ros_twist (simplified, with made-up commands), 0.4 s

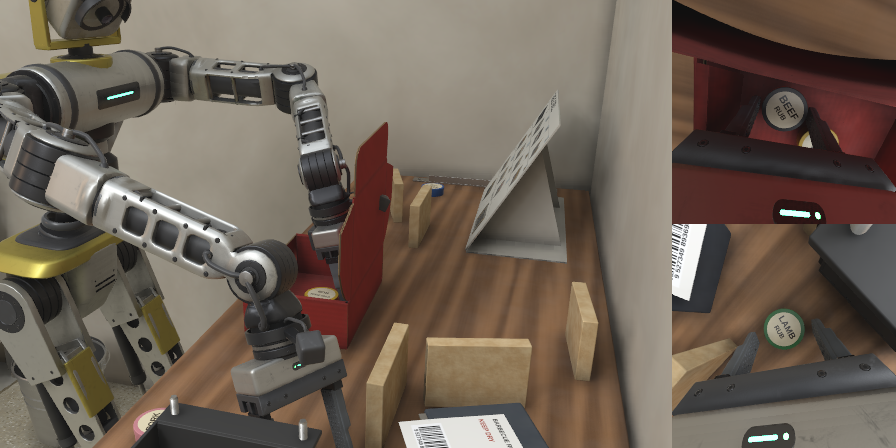R 647 -451 31, 34 -19 -92, -50 -87 0, 74. L 539 2 17, 26 2 -97, 7 -100 0, 64. Base. Camera 869 -1007 515, -31 89 -34, 94 33 0

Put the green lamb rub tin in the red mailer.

right_twist: {linear: {x: 0.006, y: -0.004, z: -0.015}, angular: {x: 0.00, y: 0.01, z: 0.00}}
right_gripper: {position: 0.074}
left_twist: {linear: {x: 0.000, y: 0.000, z: 0.000}, angular: {x: 0.00, y: 0.00, z: 0.00}}
left_gripper: {position: 0.064}
cmd_vel: {linear: {x: 0.000, y: 0.000}, angular: {z: 0.000}}
